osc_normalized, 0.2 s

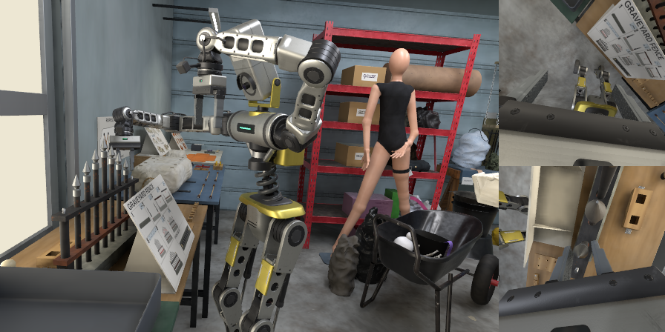R 473 -265 297, 2 33 -94, 99 -11 -2, 32. L 358 188 505, 0 0 -100, 0 -100 0, 110. Base. Camera 733 966 541, -55 -82 -17, -83 55 7

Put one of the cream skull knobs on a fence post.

[-0.015, -0.076, 0.177, -0.019, -0.004, -0.013, 0.42, 0.000, 0.000, 0.000, 0.000, 0.000, 0.000, -1.00, 0.000, 0.000, 0.000]
